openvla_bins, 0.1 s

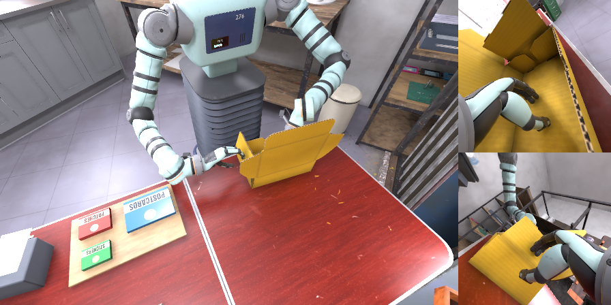R 23 26 718, 77 26 59, 59 -65 -48, 40, tips 13 13 104, 18 65 105, 3 66 106. L 180 27 795, 5 66 75, 67 -57 47, 40, tips 13 -13 105, 18 -66 105, 4 -65 105. Base. Camera 636, -5 -66 -75

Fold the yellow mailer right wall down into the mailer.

135 126 129 128 126 129 125 128 128 128 128 128 128 128 128 128 128 128 128 128 128 128 128 128 128 128 128 128 128 128 128 128 128 128 128
